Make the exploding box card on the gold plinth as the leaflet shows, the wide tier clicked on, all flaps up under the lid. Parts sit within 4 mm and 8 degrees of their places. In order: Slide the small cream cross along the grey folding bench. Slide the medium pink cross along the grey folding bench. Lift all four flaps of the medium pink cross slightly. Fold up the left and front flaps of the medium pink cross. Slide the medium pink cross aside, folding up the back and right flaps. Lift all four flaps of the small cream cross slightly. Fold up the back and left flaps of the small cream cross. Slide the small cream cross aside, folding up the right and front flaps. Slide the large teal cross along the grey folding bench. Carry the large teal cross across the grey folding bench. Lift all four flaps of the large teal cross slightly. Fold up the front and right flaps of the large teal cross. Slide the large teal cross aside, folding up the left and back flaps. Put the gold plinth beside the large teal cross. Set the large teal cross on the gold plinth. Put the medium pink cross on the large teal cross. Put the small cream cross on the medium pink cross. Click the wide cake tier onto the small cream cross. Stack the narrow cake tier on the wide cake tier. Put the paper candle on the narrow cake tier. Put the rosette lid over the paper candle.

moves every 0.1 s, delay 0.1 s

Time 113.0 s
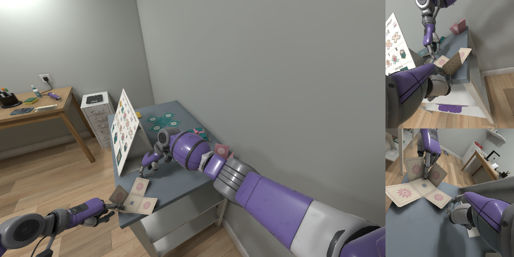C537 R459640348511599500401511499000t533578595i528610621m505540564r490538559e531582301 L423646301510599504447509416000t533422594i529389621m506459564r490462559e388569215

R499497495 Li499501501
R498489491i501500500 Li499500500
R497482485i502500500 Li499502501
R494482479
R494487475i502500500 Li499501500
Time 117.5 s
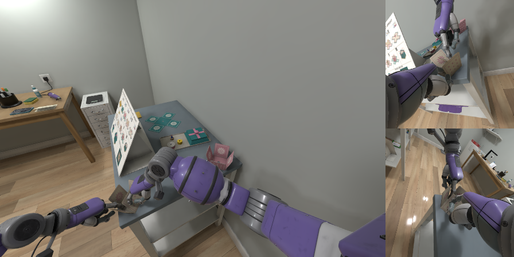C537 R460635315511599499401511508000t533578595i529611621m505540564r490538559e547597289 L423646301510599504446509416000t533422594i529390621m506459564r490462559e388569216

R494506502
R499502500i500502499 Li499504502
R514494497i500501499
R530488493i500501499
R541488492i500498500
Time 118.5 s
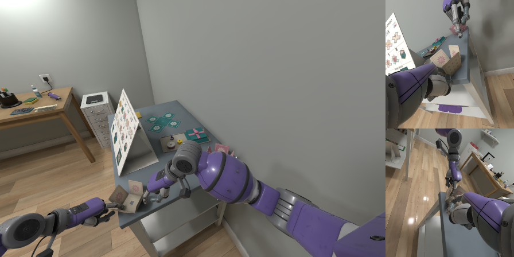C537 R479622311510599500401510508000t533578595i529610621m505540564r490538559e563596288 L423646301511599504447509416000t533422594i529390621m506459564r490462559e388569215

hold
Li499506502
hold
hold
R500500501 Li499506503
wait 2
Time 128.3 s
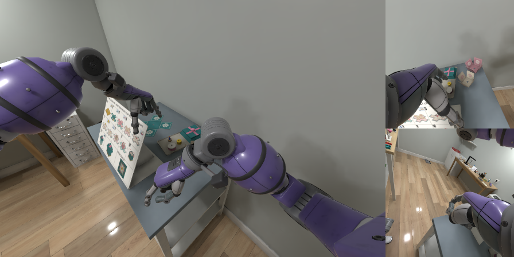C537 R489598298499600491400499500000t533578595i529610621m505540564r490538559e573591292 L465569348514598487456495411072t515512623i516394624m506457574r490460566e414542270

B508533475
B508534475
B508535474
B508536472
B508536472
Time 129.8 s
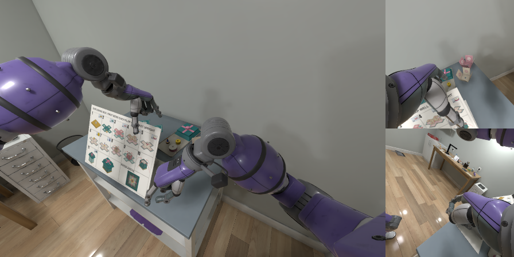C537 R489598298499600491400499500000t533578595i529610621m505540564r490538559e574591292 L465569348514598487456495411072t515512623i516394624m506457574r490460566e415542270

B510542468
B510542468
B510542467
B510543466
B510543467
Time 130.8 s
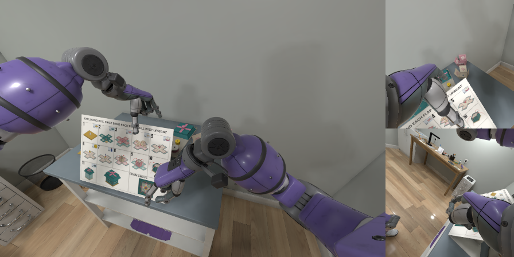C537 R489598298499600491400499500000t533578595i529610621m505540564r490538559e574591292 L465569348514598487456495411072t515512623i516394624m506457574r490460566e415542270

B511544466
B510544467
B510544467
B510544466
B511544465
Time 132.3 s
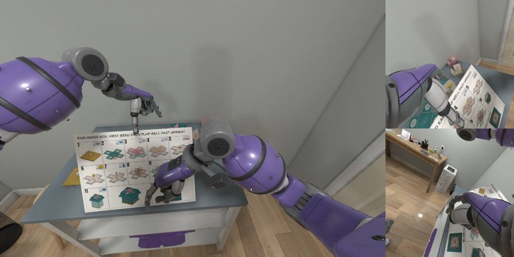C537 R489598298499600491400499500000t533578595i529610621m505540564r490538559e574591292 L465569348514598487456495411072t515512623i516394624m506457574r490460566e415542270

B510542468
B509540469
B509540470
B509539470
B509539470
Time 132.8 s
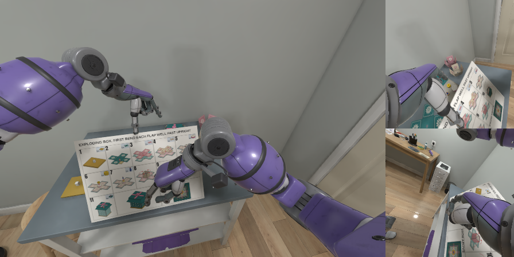C537 R489598298499600491400499500000t533578595i529610621m505540564r490538559e574591292 L465569348514598487456495411072t515512623i516394624m506457574r490460566e414542270

B509539470
B509539470
B509538471
B509538471
B508536472
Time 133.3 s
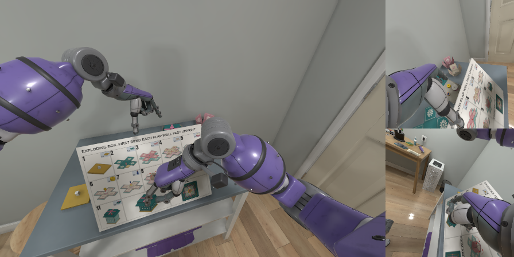C537 R489598298499600491400499500000t533578595i529610621m505540564r490538559e574591292 L465569348514598487456495411072t515512623i516394624m506457574r490460566e414542270

B508535473
B508535474
B508534474
B508534474
B507532476
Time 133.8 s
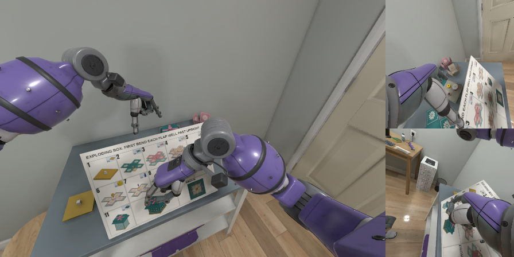C537 R489598298499600491400499500000t533578595i529610621m505540564r490538559e574591292 L465569348514598487456495411072t515512623i516394624m506457574r490460566e414542270

B507532476
B507531476
B507530477
B507529478
B507528478
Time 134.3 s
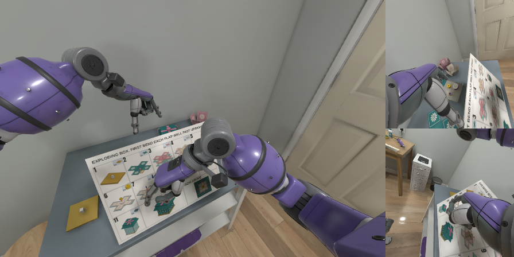C537 R489598298499600491400499500000t533578595i529610621m505540564r490538559e573591292 L465569348514598487456495411072t515512623i516394624m506457574r490460566e414542270

B506527479
B506527479
B505525481
B505524482
B505523483
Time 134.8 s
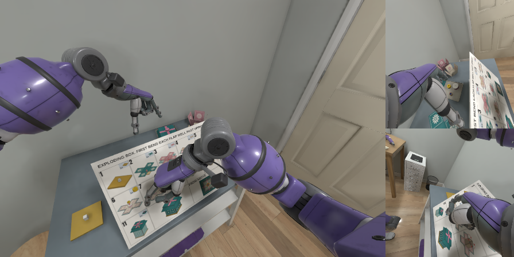C537 R489598298499600491400499500000t533578595i529610621m505540564r490538559e573591291 L465569348514598487456495411072t515512623i516394624m506457574r490460566e414542270

B505523483
B505522483
B505521484
B504519486
B504518486
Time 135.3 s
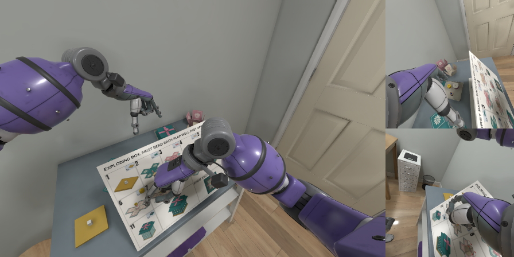C537 R489598298499600491400499500000t533578595i529610621m505540564r490538559e573591291 L465569348514598487456495411072t515512623i516394624m506457574r490460566e414542270

B503516487
B503515488
B503515489
B503514490
B503512491
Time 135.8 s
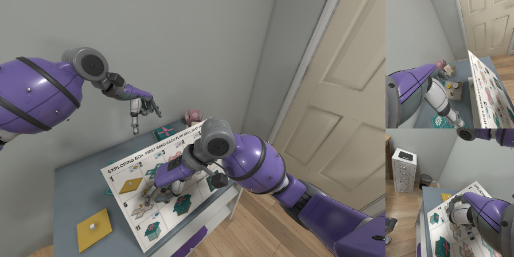C537 R489598298499600491400499500000t533578595i529610621m505540564r490538559e573591291 L465569348514598487456495411072t515512623i516394624m506457574r490460566e414542270

B503511492
B502510492
B502509493
B501507494
B501506495
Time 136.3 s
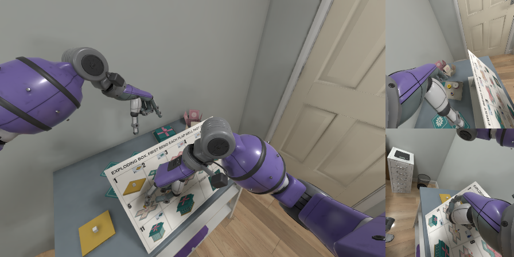C537 R489598298499600491400499500000t533578595i529610621m505540564r490538559e573591291 L465569348514598487456495411072t515512623i516394624m506457574r490460566e413542270

B501505496
B501504497
hold
B500502499
hold
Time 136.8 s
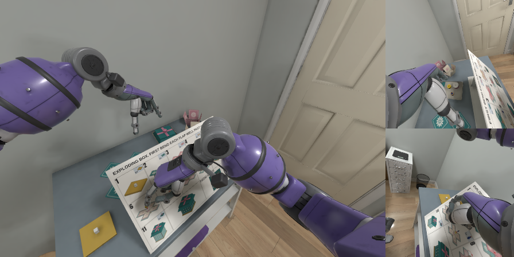C537 R489598298499600491400499500000t533578595i529610621m505540564r490538559e573591291 L465569348514598487456495411072t515512623i516394624m506457574r490460566e413542270

hold
hold
hold
hold
hold
hold
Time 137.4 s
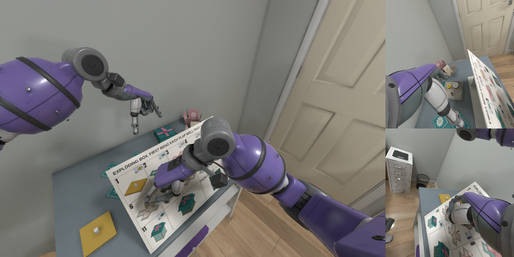C537 R489598298499600491400499500000t533578595i529610621m505540564r490538559e572591291 L465569348514598487456495411072t515512623i516394624m506457574r490460566e413542270

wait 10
L498503500
L488518502500498501500
L477535504501495502500
L471545505501494502500
L470547506502494502500
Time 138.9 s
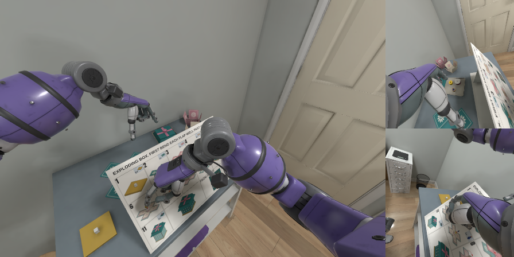C537 R489598298499600491400499500000t533578595i529610621m505540564r490538559e572591291 L459578349513599489459495409072t515512623i516394624m506457574r490460566e411546268

L471545506502494502500
L471545506502493503500
L472545505502493503500e495516491
L472547505502493504500e497515491
L472547505502494504500e499517492
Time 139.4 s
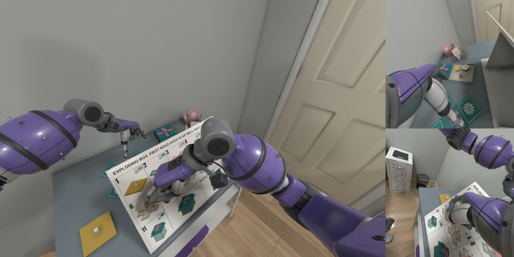C537 R489598298499600491400499500000t533578595i529610621m505540564r490538559e573591291 L444602352510599493470496405072t515512623i516394624m506457574r490460566e408556263

L473548504503494504500e501519493
L475548503503493504500e502519493
L476547502504493504500
L478550501504493504500
L480548500503493504500
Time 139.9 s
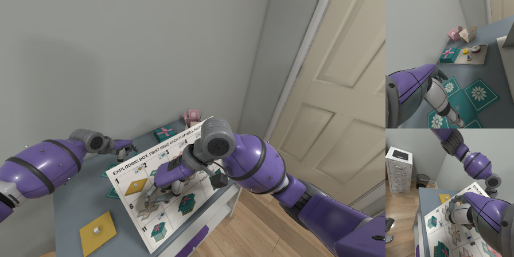C537 R489598298499600491400499500000t533578595i529610621m505540564r490538559e572591291 L431626354503600498482499402072t515512623i516394624m506457574r490460566e409565259

L488531500502495503500
L496511500
hold
hold
hold
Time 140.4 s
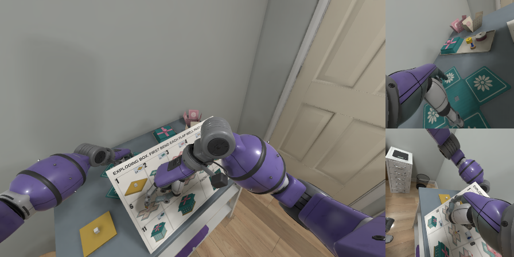C537 R489598298499600491400499500000t533578595i529610621m505540564r490538559e572591291 L426637354500600501487501401072t515512623i516394624m506457574r490460566e411571258

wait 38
L500511500
L500521499
L500522499
L500513500
hold
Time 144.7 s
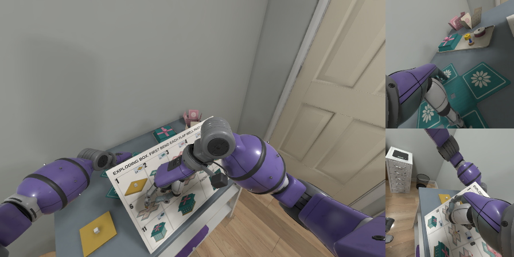C537 R489598298499600491400499500000t533578595i529610621m505540564r490538559e573591291 L427643353500600500487500401072t515512623i516394624m506457574r490460566e413574259

L498502498
L487502492500501500500
L475503484500502500500i500501500
L467502479500503500500
L467502478500503500500e479496480
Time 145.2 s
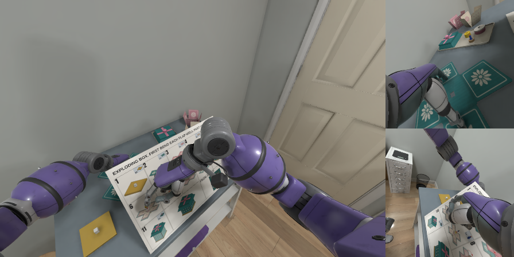C537 R488598298499600491400499500000t533578595i529610621m505540564r490538559e572591291 L422644351500600501486501401072t516512623i516394624m506457574r490460566e411574256

L466503478500503500500
L466502478500503500500
L467502477500503500500
L467502477500503500500t498500499
L467502478500503500500t498498499
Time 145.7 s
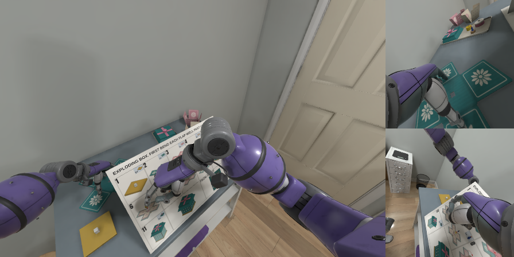C537 R489598298499600491400499500000t533578595i529610621m505540564r490538559e572591291 L406644340500600501481501402072t516512623i515394623m506457574r490460566e402573247

L466503478500503500500t498497500i499501500
L466502478500503500500t499496501i499502500
L467502477500503500500
L468502478500503500500t499497501i500503501
L470503480i500504502
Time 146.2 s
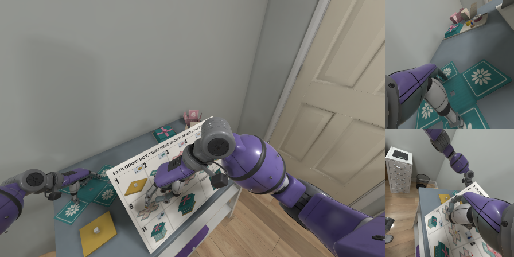C537 R489598298499600491400499500000t533578595i529610621m505540564r490538559e572591291 L390643330500600500476501403069t515510622i515395623m506457574r490460566e397572239

L479503487501502500500i501506502
L491503493i501506502
Li500506501
L499504498500500500500i500504501
Li500504501
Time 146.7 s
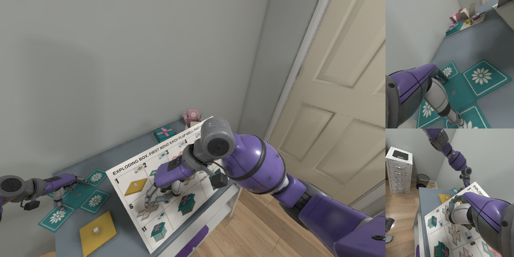C537 R488598298499600491400499500000t533578595i529610621m505540564r490538559e572591291 L381643325500600501474501403065t516509623i515400625m506457574r490460566e395572236

Li500505501
hold
Lt498499500
Li501506501
Lt498498500
Li501506502
Lt498498501i501506502
Li501507502
Li500507501
Lt497499500i500506501
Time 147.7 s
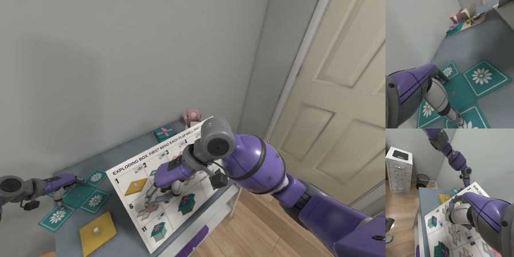C537 R488598298499600491400499500000t533578595i529610621m505540564r490538559e572591291 L381643325501600501474502403064t516509624i516403626m506457574r490460566e395572236

Li500505501
L499504498i500504501
hold
hold
Li501503501
Li501502500
hold
Li500501500
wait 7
Lt498499499
Li500501500
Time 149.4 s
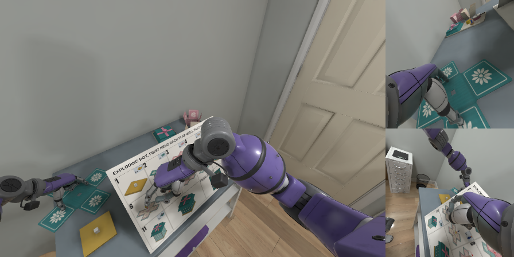C537 R488598298499600491400499500000t533578595i529610621m505540564r490538559e572591291 L381643325501600501474501403064t515508623i515402626m506457574r490460566e395572236

Lt498499500
hold
hold
hold
hold
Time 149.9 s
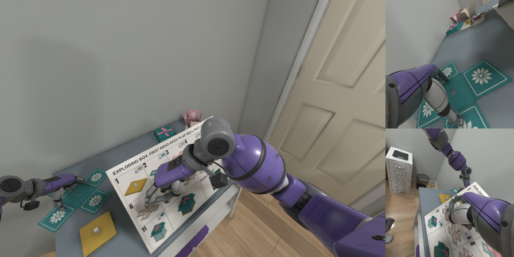C537 R488598298499600491400499500000t533578595i529610621m505540564r490538559e572591291 L381643324501600501474501403064t515508623i516402626m506457574r490460566e395572236

Li501502501
hold
hold
Li500502500
hold
Lt499500500i500501500
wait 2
Li500502501
hold
Li500502500
Li500501500
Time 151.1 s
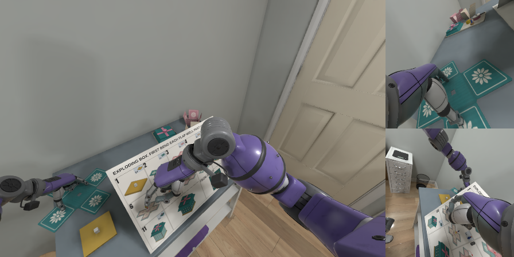C537 R488598298499600491400499500000t533578595i529610621m505540564r490538559e572591291 L381643324501600501474501403064t516508623i516402626m506457574r490460566e395572236

hold
Li500501500
hold
Li500501500
hold
Li500501500
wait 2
Li500502501
Li500503501
hold
L499502499
L499488499e493490495
L499473499
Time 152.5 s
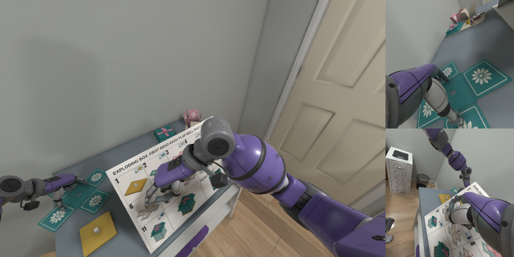C537 R488598298499600491400499500000t533578595i529610621m505540564r490538559e572591291 L381643324501600501474501403064t516508623i515402626m506457574r490460566e395572236

L500473500t500502500i500497500
L501488499t500503500i500492498
Lt501503500i500492498
L500500500t500502500i500494498
hold
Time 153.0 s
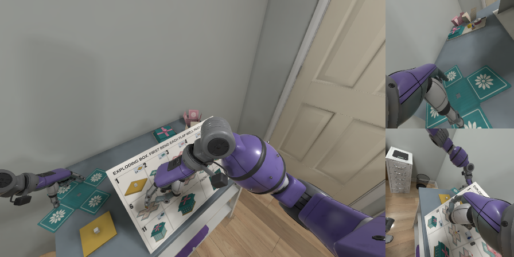C537 R489598298499600491400499500000t533578595i529610621m505540564r490538559e572591291 L381635324500600501474501403070t515511623i515397625m506457574r490460566e392567233

hold
Li501498499m500500505r500500501
Li503498499m499495523r499501516
Li504497500m498471544r498486542
Li504496499m498449543r498456552
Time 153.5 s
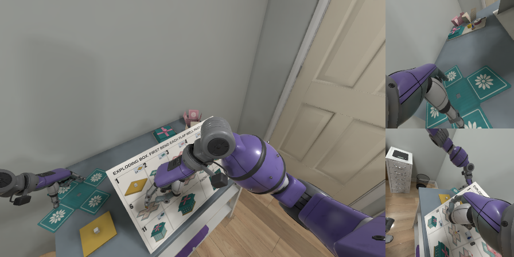C537 R489598298499600491400499500000t533578595i529610621m505540564r490538559e572591291 L381635324500600501474501403070t515512623i517398625m506457583r490461571e392567233

Li503497499m499444524r498441536
Lm500469506r499449512
Lm500484499r500477500
Lr500488498
L500500498501500500500t500497501i500508501m500504500r500501499
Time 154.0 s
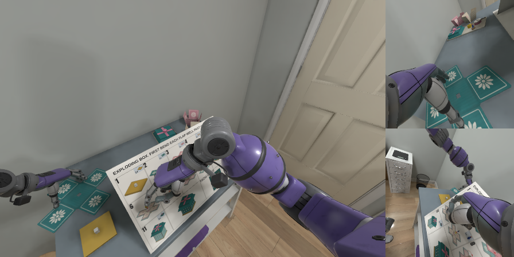C537 R489598298499600491400499500000t533578595i529610621m505540564r490538559e572591291 L381635324500600501474501403096t515512623i521394624m504398625r487398623e392567233

L502501490508499499500t500492501i500513501m500512500r500508499
L503501481516499497500t500489501i500515501m500513500r500511500
L502502474520500496500t500488500i500513500m500512500r500511500
L501501473520501497500t500488500i500513500m500512500r500512500
L499503473520501497500t500488500i500512500m500512500r500512500
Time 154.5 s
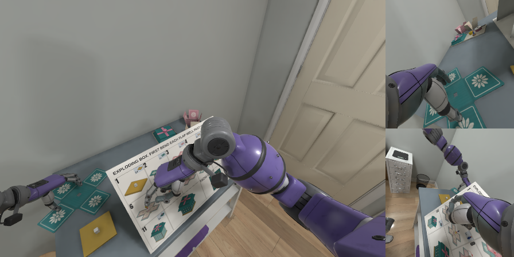C537 R489598298499600491400499500000t533578595i529610621m505540564r490538559e573591291 L383635318503598519475519405075t515500624i521411625m504409625r488407622e389570219

L496503472520502496500t500487500i500512500m500512500r500512500
L493504470520503496500t500489500i500511500m500512500r500512500
L490504468520504497500t500490500i500505500m500510500r500511500
L487504467519505497500t500490500i500504500m500505500r500505500
L483504465519506496500t500498500i500503500m500501500r500504500e526531492
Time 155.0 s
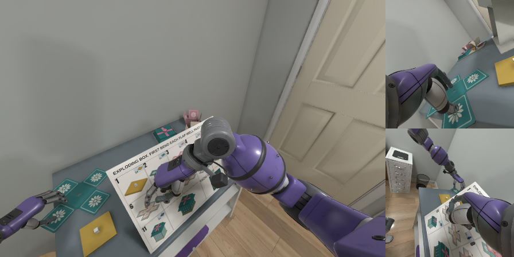C537 R489598298499600491400499500000t533578595i529610621m505540564r490538559e573591291 L381636305510586550473551418039t515483624i521429625m504428625r488427622e395581200

L480504463519508495500t501487497i500510498m500505499e521525507
L481506463517508495500t500498500i500501500m500501500e514517517
L488502478511505497500t501490498i500504499m500503499
Lt500504501i500495501m500498500
hold
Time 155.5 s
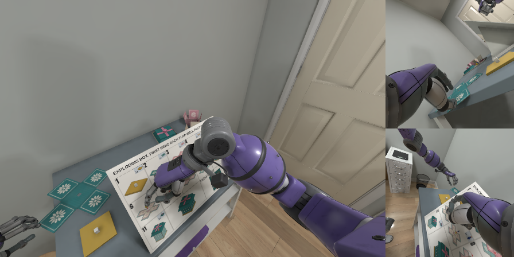C537 R489598298499600491400499500000t533578595i529610621m505540564r490538559e573591291 L373637289521567571469573440024t515472623i521434625m504432625r488431622e403591202

Lt499505501m500498501
L500503501
L501513506
L504522513
L506519518
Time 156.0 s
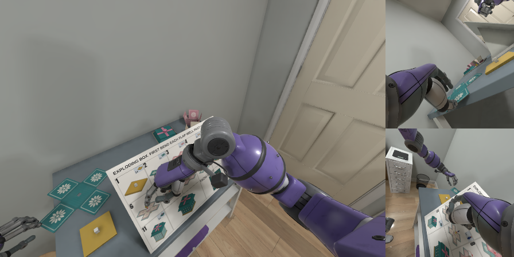C537 R489598298499600491400499500000t533578595i529610621m505540564r490538559e572591291 L373639290522567571469574440030t515475624i521431625m504430625r488431622e403591205

L506512519500501500500
L505505518
L505501517t500498500i500502500m500503500r500502500
L503495511t500494499i500503499m500502499
L503490505t500498500i500502500m500503500r500503500
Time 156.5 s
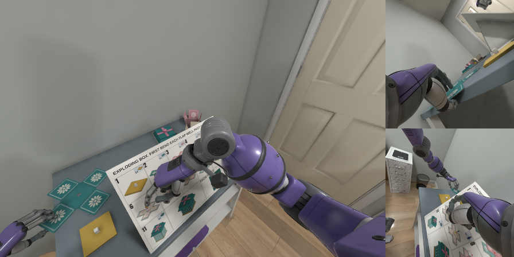C537 R489598298499600491400499500000t533578595i529610621m505540564r490538559e572591291 L376644299523567571468574441029t515475624i521431625m504431625r488431622e405592218

L501487500t500498500i500501500m500501500r500503500
L501487500t501493499i500504500m500502500r500505500
L501487500t500497500i500504500m500504500
L501487501t500498501i500504500m500505500r500505500
L501487501t499499501i500504500m500505500
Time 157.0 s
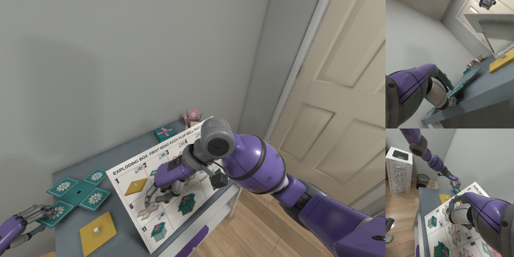C537 R489598298499600491400499500000t533578595i529610621m505540564r490538559e573591291 L377638300522567571468574440017t516468623i521436625m504435625r488437622e405592212

L501488501t500497500m500504500
L501492500t500496499m500501500
Lt501489497i500506499m500503499
Lt500498500i500501500m500501500
Lt500494498i500503499m500503499r500505500
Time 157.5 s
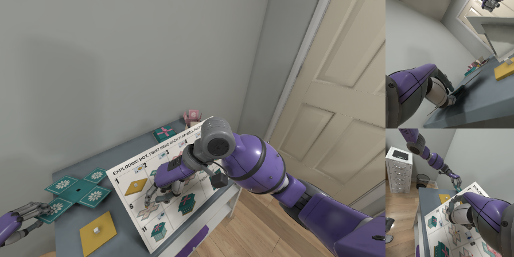C537 R489598298499600491400499500000t533578595i529610621m505540564r490538559e572591291 L377634301522567571468574440008t515463623i521441625m504440625r488440622e404592208

Lt499506502i500498501m500504501
Lr500506500
Lm500504500r500505500
Lt500499500i500501500m500501500
Lt501488497i500507498m500503499
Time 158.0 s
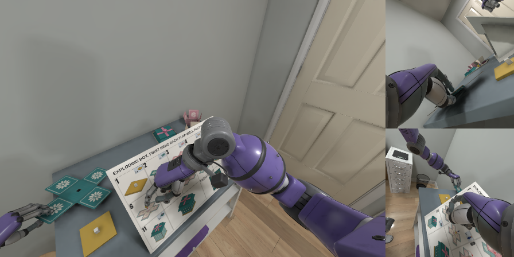C537 R489598298499600491400499500000t533578595i529610621m505540564r490538559e572591291 L377634301522567571468574441008t515466625i521441626m504446626r488447622e404592208

Lt500496500i500504500m500503500
Li500505500m500501500
Lt501496499i500502499m500502499r500501500
Lt502486495i499505497m500503498
Lt503478491i499509496m500506497
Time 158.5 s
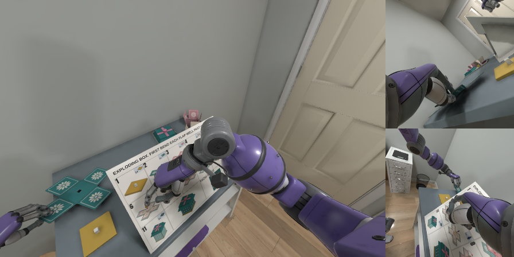C537 R489598298499600491400499500000t533578595i529610621m505540564r490538559e572591291 L377634301522567571468574441001t515463625i521446625m504447625r488449622e404592208

Li499510496
L500498500t502481492i499511496m501507497r500502500
L500491500i499512495m501508496
L500483500
L500476500r501504498e492491484
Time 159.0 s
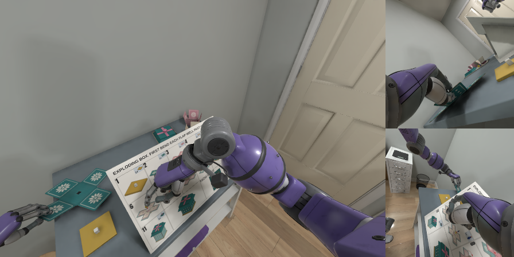C537 R489598298499600491400499500000t533578595i529610621m505540564r490538559e573591291 L377632301523567571468574441000t515459623i520446625m504448625r488450622e404592207

L500472500
L500468499
L500466499t501481492m501506497r500501499
L500462500
L500463500
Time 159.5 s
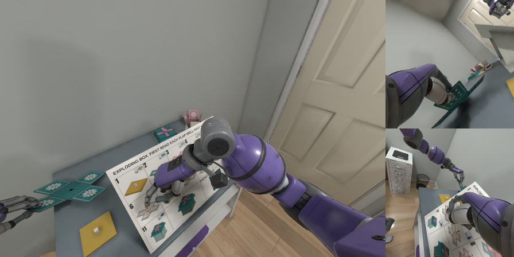C537 R489598298499600491400499500000t533578595i529610621m505540564r490538559e573591291 L377618301522567571468574440000t516458623i520446625m504449625r488453621e400587198

L500463500e489483488
L500464500e489482489
L500463500e491484491
L500467500e495492495
L500479500e499497498
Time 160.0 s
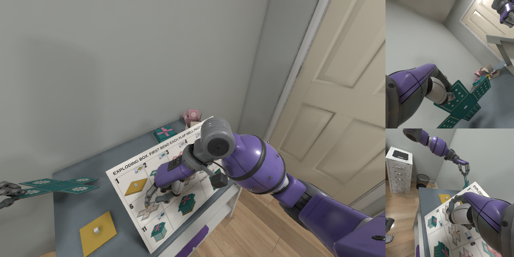C537 R489598298499600491400499500000t533578595i529610621m505540564r490538559e573591291 L377599301522567571468574440000t516458623i520446625m504449625r488452621e395579192

hold
hold
hold
R495480504501501501500 L510482503494500504500
R491459507500501502500 L518465506488500509500
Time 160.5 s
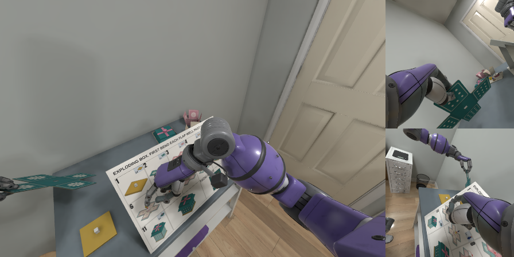C537 R489598298499600491400499500000t533578595i529610621m505540564r490538559e573591291 L377594301522567571468574440000t516458623i520445625m504449625r488452621e395578192

R487450499497501504500 L515457510486501513500
R487456488494501505500 L504462509486501514500
R491473488495501504500 L492461499487501514500e483442503
L488462488488501514500t500482492r500501500
R500499499 L491474488492501509500
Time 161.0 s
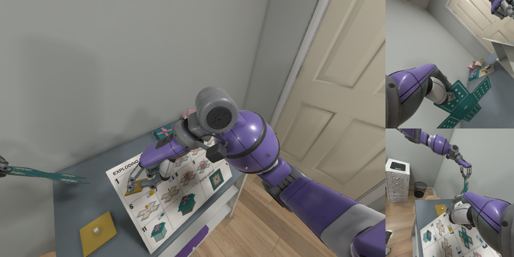C537 R483578296493599486400494502000t533578595i529610621m505540564r490538559e562585300 L380576303507584553455551427000t516458623i520445625m504449625r488452621e384552191

L497491495
L499500500
L499500501500500500500
hold
hold
